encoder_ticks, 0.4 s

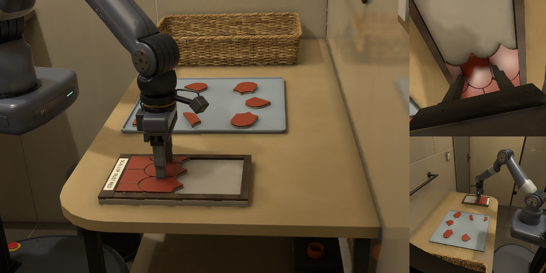R joints 20 56 74 0 51 -33, 549 -182 834, -1 0 -100, 21 -98 0, 62. Torso joints 510. Base. Camera 971 -1103 1355, -31 85 -42, 95 32 -5
2280,2680,2892,2048,2624,1675,62,510,0,0,2048

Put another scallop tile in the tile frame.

2271,2659,2896,2048,2642,1701,62,510,0,0,2048
